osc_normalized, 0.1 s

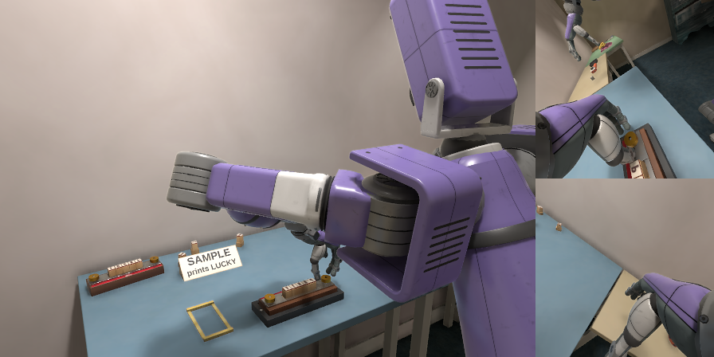R 450 -351 184, 0 0 -100, 100 0 0, 96, tips 15 -12 123, 21 106 124, 4 106 125, -13 107 122. L 406 36 63, 0 1 -100, -10 99 1, 31, tips 14 -24 124, 23 -70 126, 6 -69 125, -10 -41 66. Base. Camera -280 579 561, 84 -47 -27, -49 -87 -1

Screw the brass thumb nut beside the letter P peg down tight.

[0.000, 0.000, 0.000, 0.000, 0.000, 0.000, -1.00, 0.000, 0.000, 0.000, 0.000, 0.000, 0.000, 0.000, 0.000, 0.000, 0.000, 0.000, 0.000, -0.004, -0.002, -0.002, 0.004, 0.006, 0.161, 0.35, 0.000, 0.000, 0.000, 0.000, 0.000, 0.000, 0.000, 0.000, 0.000, 0.000, 0.000, 0.000, 0.000, 0.000, 0.000]
